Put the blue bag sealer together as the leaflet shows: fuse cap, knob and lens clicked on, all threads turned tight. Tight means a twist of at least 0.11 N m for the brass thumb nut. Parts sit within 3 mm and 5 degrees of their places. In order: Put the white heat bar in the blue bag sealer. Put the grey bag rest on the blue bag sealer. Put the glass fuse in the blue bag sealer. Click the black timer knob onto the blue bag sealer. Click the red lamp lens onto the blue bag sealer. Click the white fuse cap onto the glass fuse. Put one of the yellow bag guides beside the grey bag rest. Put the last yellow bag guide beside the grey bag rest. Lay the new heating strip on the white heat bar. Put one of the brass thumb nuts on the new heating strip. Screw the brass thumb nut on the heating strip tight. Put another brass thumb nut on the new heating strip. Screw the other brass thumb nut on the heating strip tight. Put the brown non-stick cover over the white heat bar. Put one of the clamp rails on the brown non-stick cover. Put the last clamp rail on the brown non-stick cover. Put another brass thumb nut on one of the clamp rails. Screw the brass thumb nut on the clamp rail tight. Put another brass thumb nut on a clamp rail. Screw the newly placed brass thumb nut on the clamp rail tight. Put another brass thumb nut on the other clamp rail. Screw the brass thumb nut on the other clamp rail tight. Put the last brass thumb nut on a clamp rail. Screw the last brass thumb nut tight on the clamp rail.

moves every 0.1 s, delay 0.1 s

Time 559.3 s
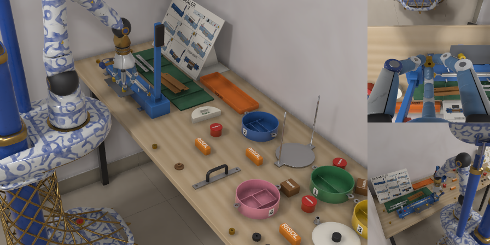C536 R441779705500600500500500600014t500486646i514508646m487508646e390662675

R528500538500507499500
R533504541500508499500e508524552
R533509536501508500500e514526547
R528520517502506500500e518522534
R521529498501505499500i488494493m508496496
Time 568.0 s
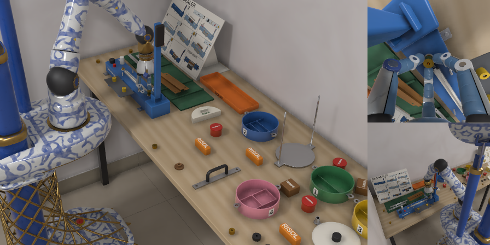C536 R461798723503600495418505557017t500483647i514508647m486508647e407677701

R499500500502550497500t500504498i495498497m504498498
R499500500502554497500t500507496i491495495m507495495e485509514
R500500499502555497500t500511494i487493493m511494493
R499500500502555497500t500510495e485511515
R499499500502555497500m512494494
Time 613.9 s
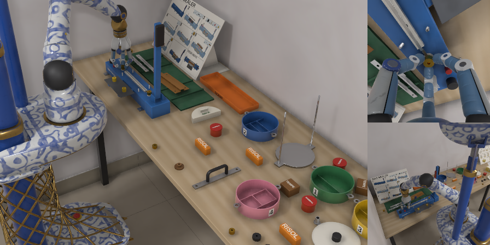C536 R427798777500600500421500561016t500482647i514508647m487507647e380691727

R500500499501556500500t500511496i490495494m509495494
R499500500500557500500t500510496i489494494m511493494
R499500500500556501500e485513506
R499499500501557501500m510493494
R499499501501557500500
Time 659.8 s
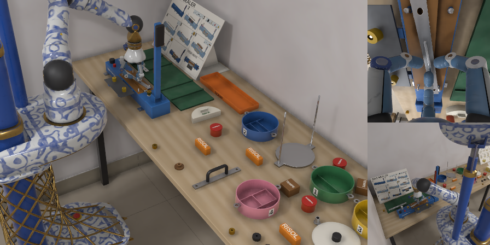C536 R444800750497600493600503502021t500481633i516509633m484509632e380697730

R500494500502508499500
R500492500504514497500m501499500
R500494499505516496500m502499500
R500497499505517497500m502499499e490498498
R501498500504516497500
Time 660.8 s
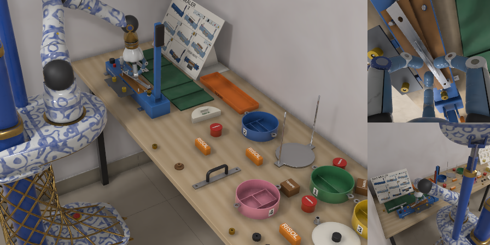C536 R445797750504600504594498466021t500481633i516509633m483510632e374694728

R500500500
R500504499
R500508499500500499500
R500508499
R500507500
R500504500
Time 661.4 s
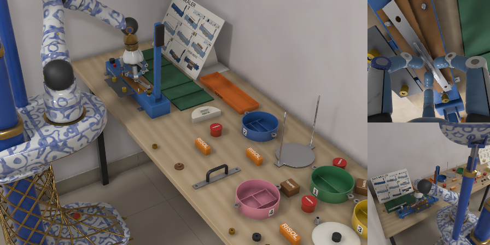C536 R445800750505600504594497466021t500481633i516509633m483510632e374696729

hold
hold
Rt500505500i495498500m504498500
hold
Rt500505500i495498500m504498500
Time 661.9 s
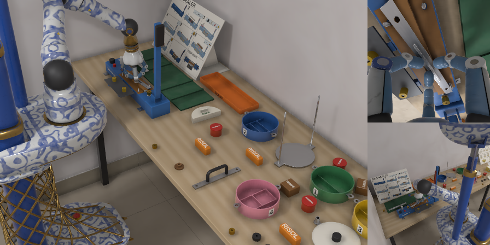C536 R444800750505600504594497466015t500485633i513508633m486508633e374696729

Rt500504500i495497500m504497500
Rt500504500i495497500m504497500
Rt500505500i495497500m504497500
Rt500500499i500500499m505498500
R500501500t500499499m505498500
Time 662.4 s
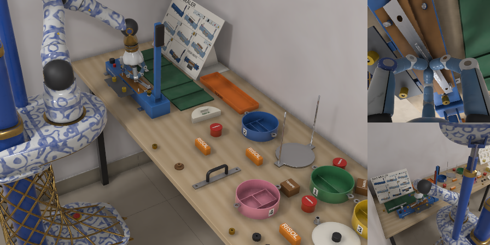C536 R444800750505600504594497466005t500489634i509506634m491505633e374696729

Rm505498500
Rt500502499i497498498m502500498
Rt500504499i494497497m504499497
hold
Rt500502499
Ri495497497
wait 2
R500498499
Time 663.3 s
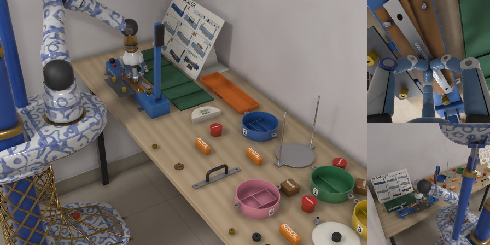C536 R444801750505600504594497466003t500490632i510506633m493503633e374696729

R501495500
R502492501500502501500
R505491503498503503500
R513492508497505505500
R520494511496507506500
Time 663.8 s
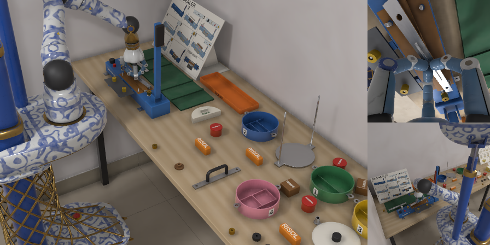C536 R446797751502600502593499463003t500490632i510505633m493502632e378697730

R520497511496506505500
R517499509496505504500
R510500505
R504500502500501501500
hold
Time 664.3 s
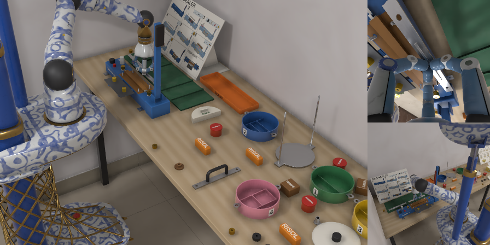C536 R454796755494600495589503454003t500490632i510506633m493502632e387702734

hold
R499500499
R497500498
R496500498
R496500498m503501498e494502501
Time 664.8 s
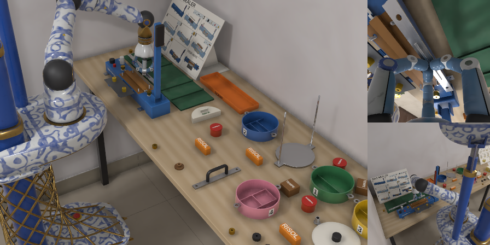C536 R453796755494600496589504454003t500490632i510506633m493502632e386702734

R496501497e494502501
R495501497499501500500
R495501498
R495501498
R495501497499500500500
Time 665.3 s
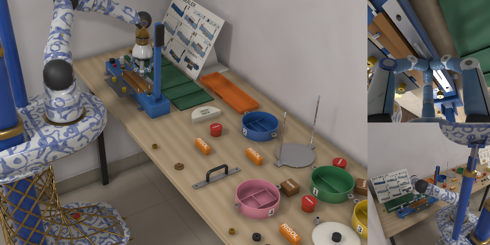C536 R451797753494600495588503453003t500490632i510506633m493503632e383702734

R496501497
R496502498
R497503499
R499504500
R500505500
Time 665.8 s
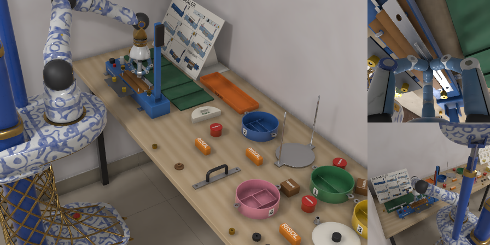C536 R449798752494600494588503453003t500490632i510506633m493503632e382702734

R500506499
R500505499
R500505500
R500505500
R501505500
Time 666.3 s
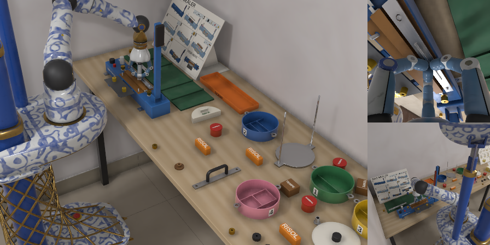C536 R449801752494600494588503453003t500490632i510506633m493503632e383704735

hold
R500500500
hold
Rt500502498i495496497m502501499
Rt500502499i496497498
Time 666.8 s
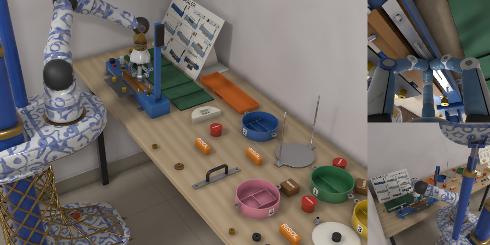C536 R449802752494600494588503453003t500490632i510506633m493503632e383704735

Rt500501500i499499500m501500500
R500497500t500499500i501500500m499500500
R500489500t500498500i501501500m499501500
R500479500t500497500i502502500m498501500
R500465501500498500500t500493500i506504500m493505500e495486491
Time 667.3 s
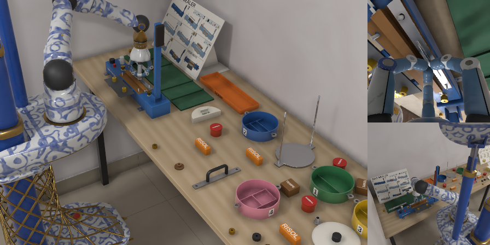C536 R449797752494600494588503453006t500489632i511506633m492503633e382701733

R499456507500494501500t500493500m492505500e494484489
R497460522500486501500m494505500
R496471538501479500500
R495484548502476500500
R494493552502476500500
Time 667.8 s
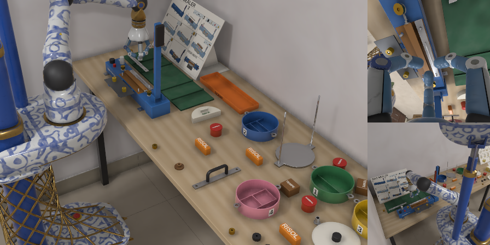C536 R447779768496600494598503481020t500482632i516509633m484509633e382697730

R495498553502476501500i500500499e514519512
R494501554502476501500e518524514
R494505554503475501500e522526513
R495510552503475501500e527531512
R496522545503476502500e529536511
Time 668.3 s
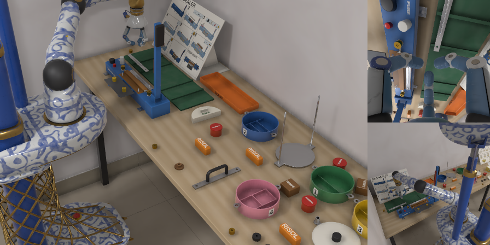C536 R444781797497600495596505528021t500481632i516509632m484509633e394711738

R496535536503478502500
R498542523502484501500
R499542510502491501500
R500532503
R500519501
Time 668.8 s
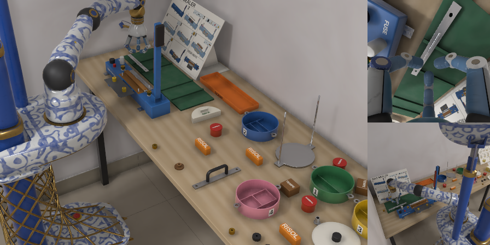C536 R442800807496600496586506551021t500481632i516509632m484509633e402727741

R500509500
hold
hold
hold
R499506500500499500500
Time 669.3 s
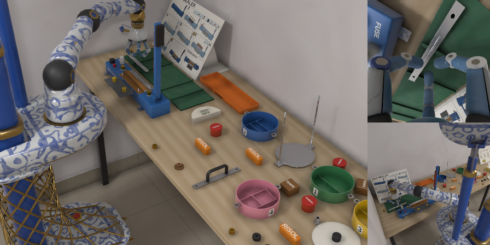C536 R442803807496600497586505551021t500481632i516509632m484509633e402728741

R498513500
R499516500
R500516499501500501500
R500513499
R500509500
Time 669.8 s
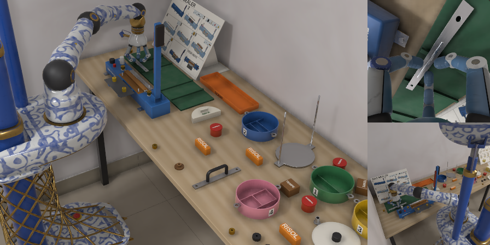C536 R442810807495600497585506552021t500481632i516509632m484509633e402731742

hold
R500501500
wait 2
Rt500503500i498499500m502498500
Rt500505500i496497500m504497500
hold
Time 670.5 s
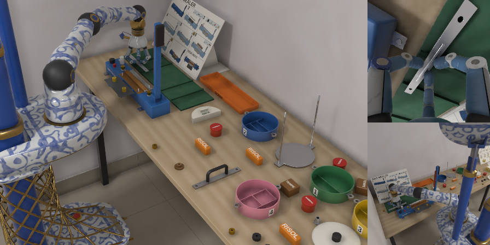C536 R442812807495600498585506552016t500484632i514509632m486508633e402732742

Rt500504500i496497500m504498500
Rt500504500i496498500m504498500
Rt500504500i496498500m504498500
Rt500504500i496498500m504498500
Rt500499500i498499500m504497500
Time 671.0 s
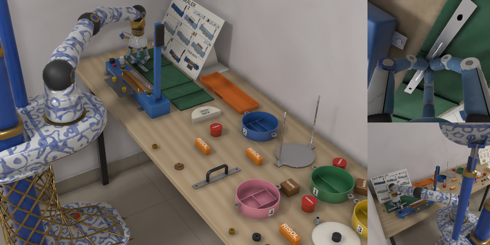C536 R442812807495600498585506552005t500489633i509506633m491506633e402732742

R500501500i501500500m505497500
Rt500501499i500499499m503497499
Rt500504498i497498497m502498497
Rt500505498i495497497
hold
Rt500503499i497497498m502497498
R500500500
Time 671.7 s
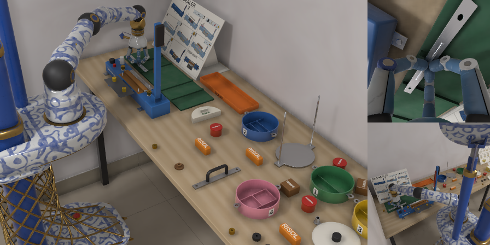C536 R442812807495600498585506552002t500489632i507505632m494505632e402732742

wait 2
R500495500
R500488500
R500476499
R500465499
R500457499500500499500t500503498
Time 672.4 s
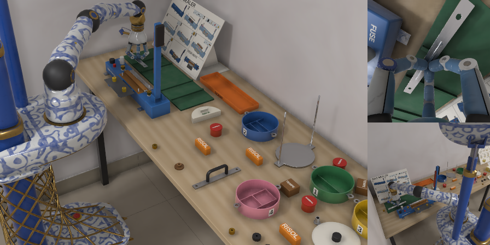C536 R442802807495600498585506552002t500489633i507505632m494505632e401726741

R499453496
R498456484500500498500
R496462472501500498500e468457489
R494474461501500498500
R494486454501500498500
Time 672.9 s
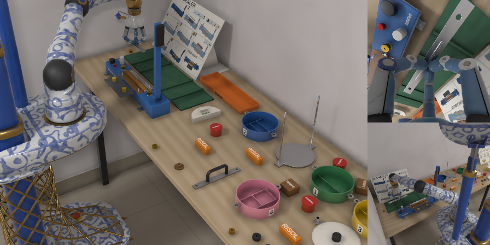C536 R440780796498600500585501552002t500489633i507505632m494505632e389705735

R494495450500500498500
R493499448500500497500
R493500448500500497500e476471475
R493500449500500498500e480474475
R493501450500500498500
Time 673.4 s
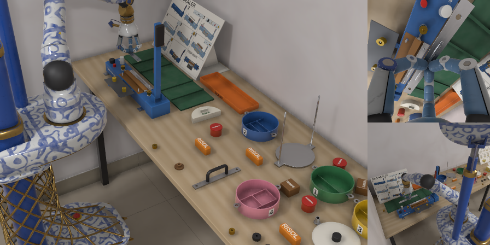C536 R437779769502600503585496552002t500489633i507505632m494505632e375686721

R493504449500500498500
R494511451500500498500
R495519457499500498500
R496528470499500498500e499500499
R498533483
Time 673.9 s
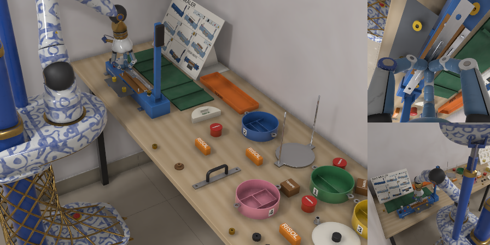C536 R434787745506600505585492552002t500489633i507505632m494505632e373677710

R499527493
R500517498
R500508499
hold
hold
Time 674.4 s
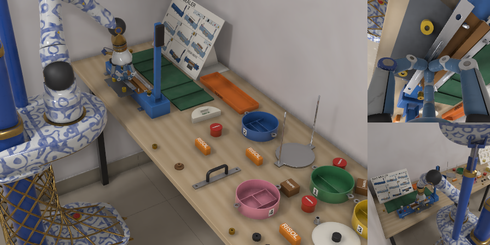C536 R434796743507600504585492552002t500489633i507505632m494505632e375679714

hold
R501500501
R504500502499500502500
R505500502499500504500
R505500502499500504500
R506500502499500503500
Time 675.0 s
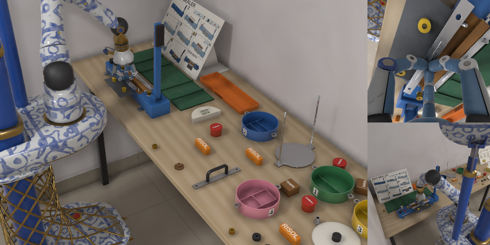C536 R435796744503600503585496552002t500489633i507505632m494505632e378681716

R506501503499500504500
R505501503499500505500
R506501503498500506500
R506501502498500507500
R506501503498500507500
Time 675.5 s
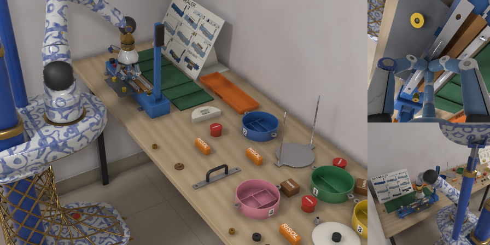C536 R438797745493600500585506552002t500489633i507505632m494505632e385684721

R505501502498500507500
R503501501499500506500
R502502501
R500504500500500500500
R500505500
